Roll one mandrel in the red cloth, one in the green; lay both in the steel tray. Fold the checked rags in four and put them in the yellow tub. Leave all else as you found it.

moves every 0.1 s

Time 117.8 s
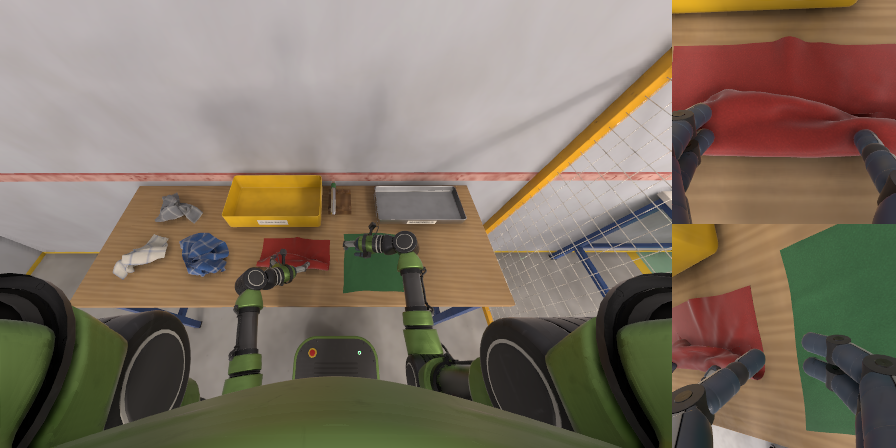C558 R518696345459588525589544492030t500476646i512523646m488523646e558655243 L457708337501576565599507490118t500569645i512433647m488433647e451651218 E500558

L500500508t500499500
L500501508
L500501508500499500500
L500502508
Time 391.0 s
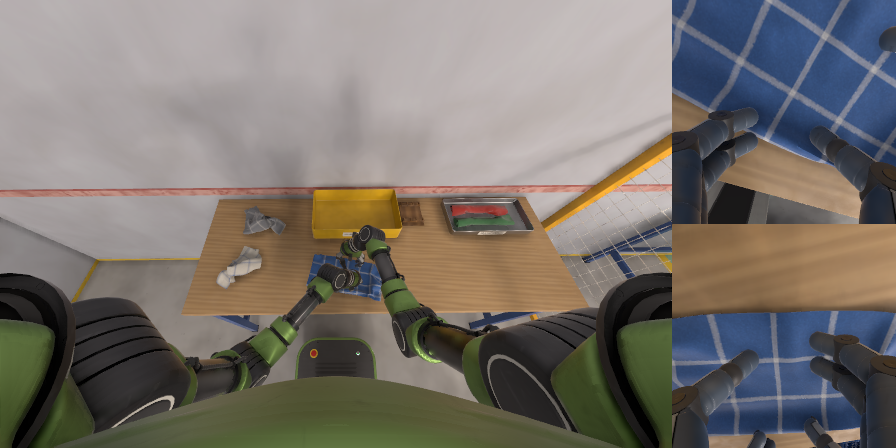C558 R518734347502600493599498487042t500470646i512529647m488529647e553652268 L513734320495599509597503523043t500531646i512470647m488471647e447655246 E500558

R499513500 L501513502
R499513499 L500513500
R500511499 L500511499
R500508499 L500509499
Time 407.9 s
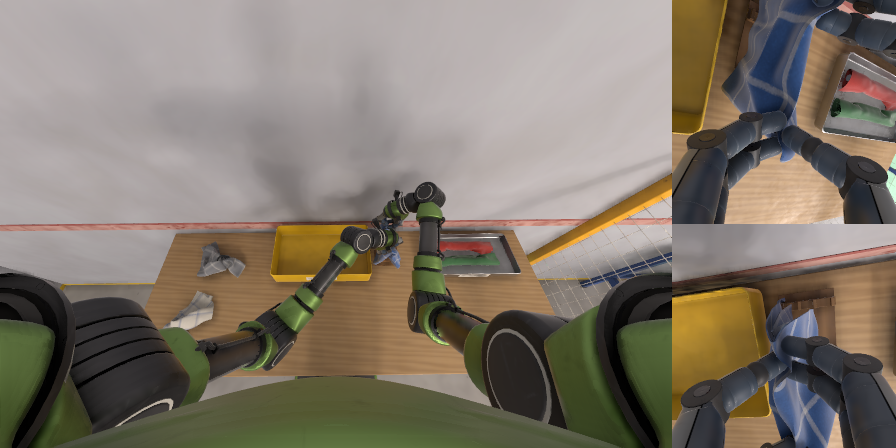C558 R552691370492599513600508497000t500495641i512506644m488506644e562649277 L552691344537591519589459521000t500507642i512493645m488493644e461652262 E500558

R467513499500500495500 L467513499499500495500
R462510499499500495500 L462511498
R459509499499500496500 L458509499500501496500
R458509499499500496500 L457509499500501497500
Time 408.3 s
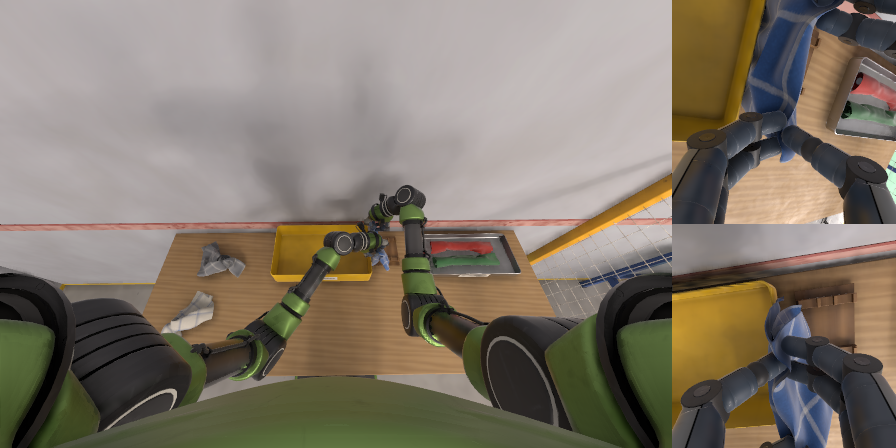C558 R541695370498599512600502497000t500495641i512506644m488506644e558650277 L540695344542589519587455521000t500507642i512493645m488493644e454654257 E500558

R458509499500500496500 L458510499499500497500
R461512499500500496500 L462513498499500497500
R464514499501500496500 L465516498499500497500
R468519499500500497500 L468519498499500497500
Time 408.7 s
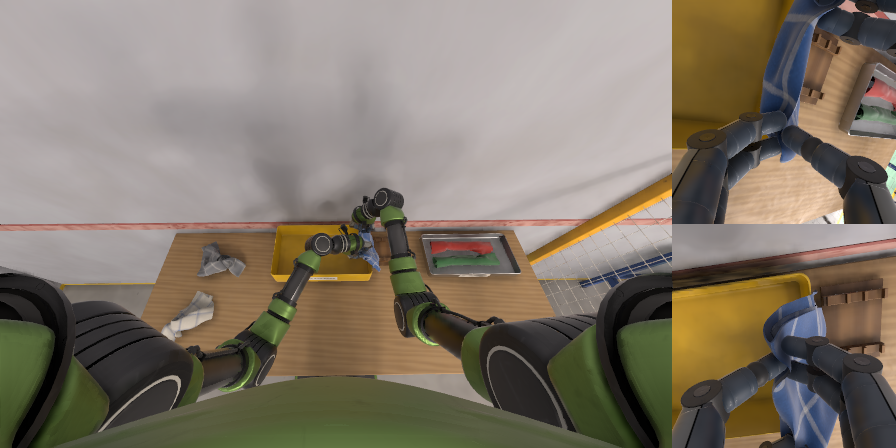C558 R529699370503599511600497497000t500495641i512506644m488506644e554649277 L528699344545588518585452521000t500507642i512493645m488493644e450655252 E500558

R470522499501500497500 L470522499499500497500
R471525499500500497500 L471525499
R472526499501500497500 L472527499499500498500
R472526499501500497500 L472527499500500498500
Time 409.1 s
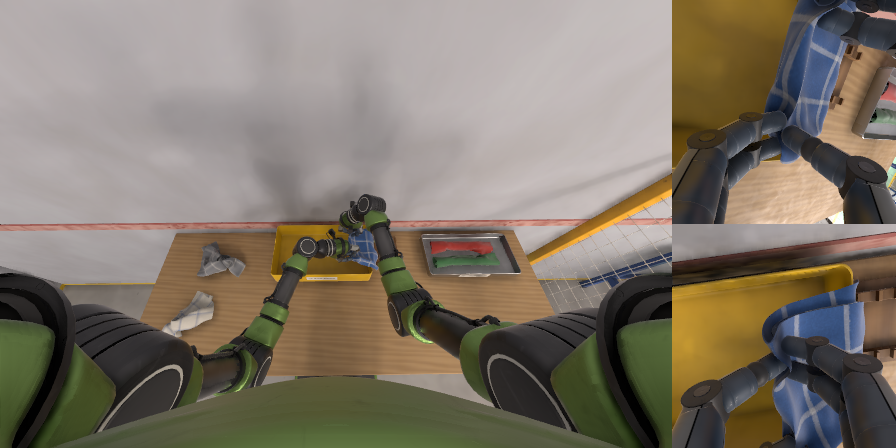C558 R517708370508599511600493497000t500495641i512506644m488506644e550649279 L517708344548586517583449522000t500507642i512493645m488493644e448655250 E500558

R472525499501500497500 L472526499500500498500
R472525499 L472526498
R472525498500500498500 L472525498500500499500
R472525499 L472526498
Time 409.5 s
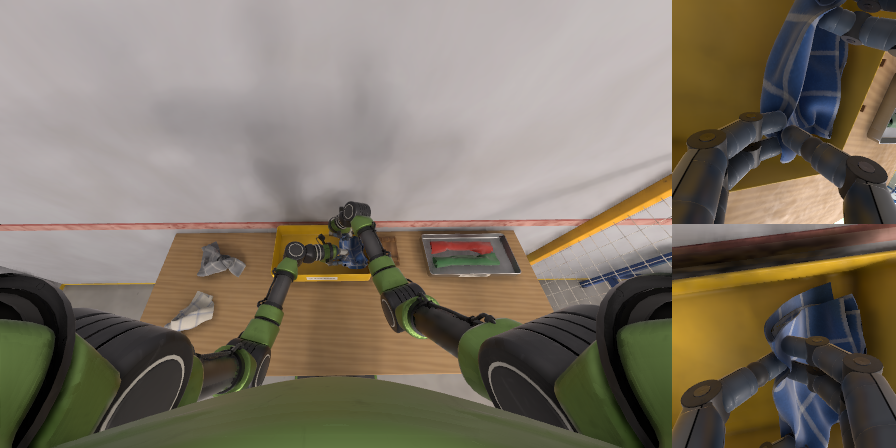C558 R507717370511599512599489497000t500495641i512506644m488506644e546647282 L507717344550585517582447522000t500507642i512493645m488493644e448655249 E500558

R472525499500500499500 L473525499500501499500
R472525499501500499500 L473525499t500478487
R473524499501500498500 L473525499500500500500
R474522499 L474523499
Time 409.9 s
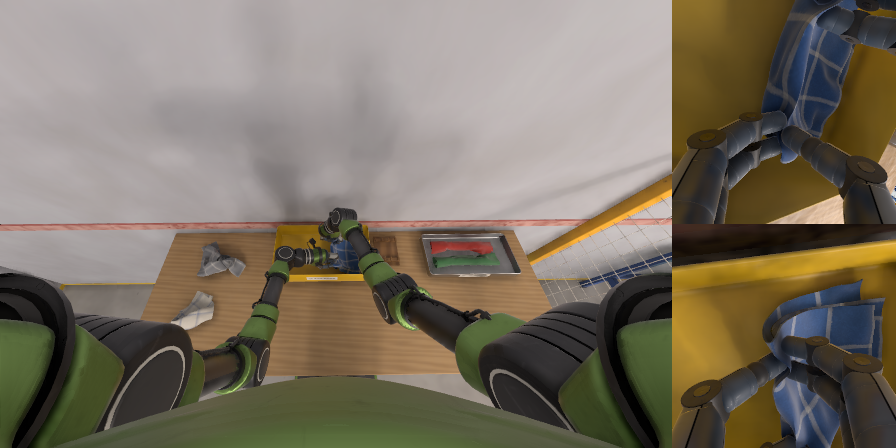C558 R498726370513598512599487497000t500495641i512506644m488506644e540644286 L498726344551584516582446521000t500507642i512493645m488493644e448655251 E500558

R476520499 L476520498i500519490
R480516498500500499500 L480516498
R485511499 L485512498
R492506499 L492507499
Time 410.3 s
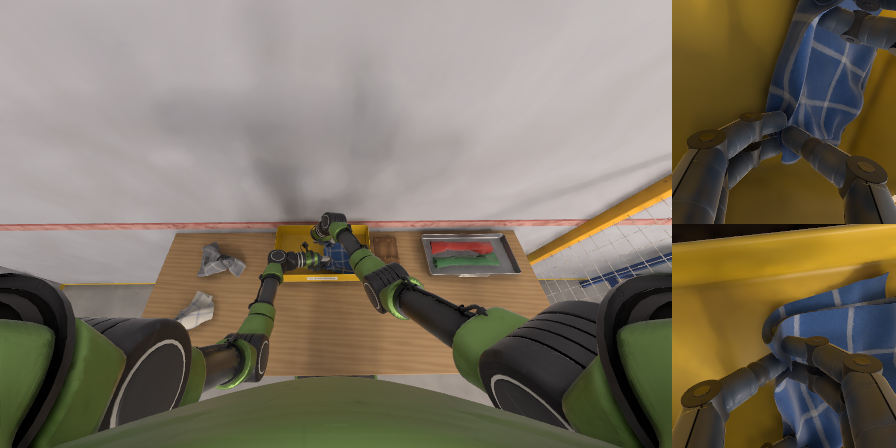C558 R490733370515598511599485497000t500495641i512506644m488506644e535639292 L490733343551584516582446522000t500507642i512494645m488493644e448654254 E500558

hold
hold
hold
hold
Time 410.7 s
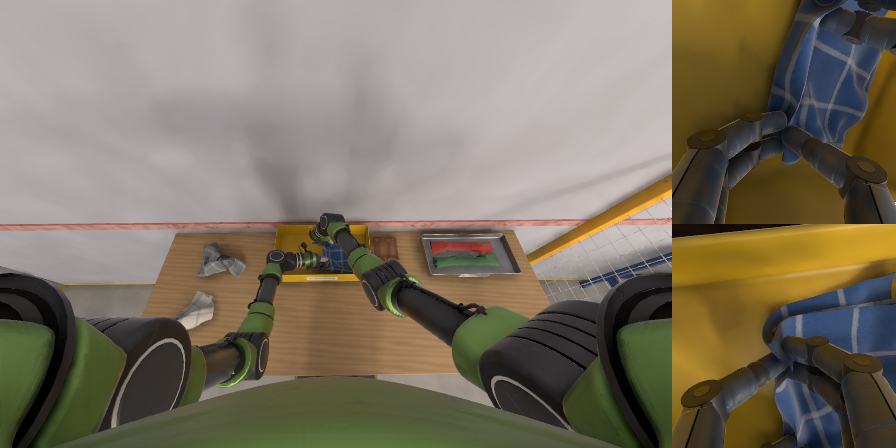C558 R489734370515598512599486497000t500495641i512506644m488506644e534639293 L489734343551584516582447522000t500507642i512494645m488493644e447654254 E500558

hold
L500500499
R500500499t500517490i500486493m500485492 Lt500480488i500517491m500516492
Rt500514493i500489495m500488494 L500500499t500485492i500512494m500511495
R500500499t500512494i500490495m500489495 L500501499t500488494i500510495m500509496
R500500499t500507497i500494497m500493497 Lt500492497i500506497m500506498
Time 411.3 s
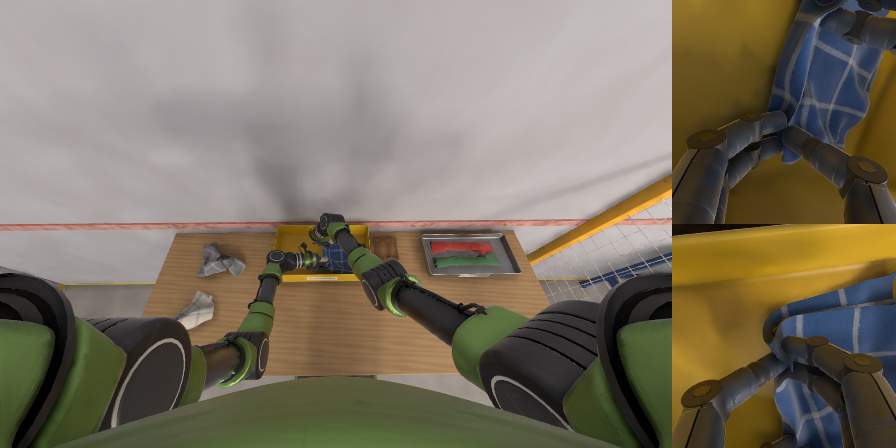C558 R489734370515598512599486497000t500494641i512506644m488506644e534639293 L489734343551585516582447522000t500507642i512493645m488493644e447654255 E500558

R500501499t500496502i500503501m500503501 L499501499t500503501i500497500m500497501
R499501499t500489504i500509502m500509502 Lt500510503i500491502m500491502
R499500499t500487505i500511503m500511503 L499500499t500511503i500490502m500490502
R498499499t500488503i500511502m500511502 L498499499t500511503i500489502m500489502
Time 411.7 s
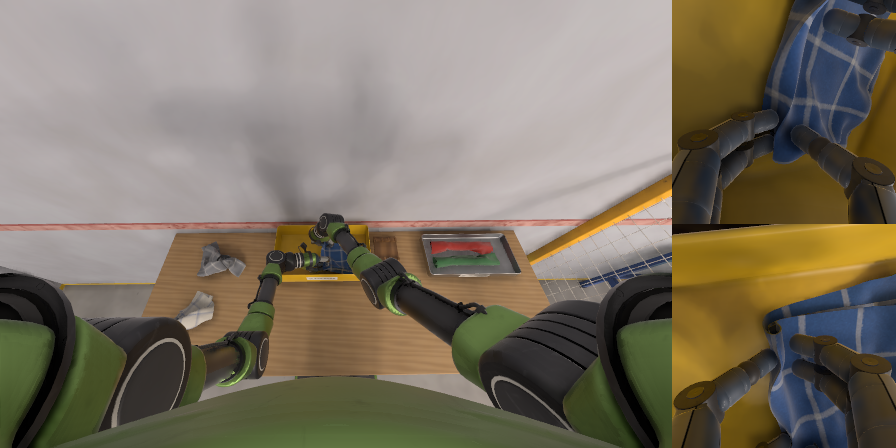C558 R489734370515598512599486497014t500484645i512515646m488515646e533638294 L489734343551585516582447522014t500516645i512485646m488485646e447654255 E500558

R497499499t500494501i500506501m500506501 L496499499t500506501i500494501m500494501
R494499499t500495500i500506500m500506500 L494499499t500506500i500494500m500494500
R492498499 L492499499
R491498499t500495500i500505500m500505500 L491499499t500504500i500495500m500496500
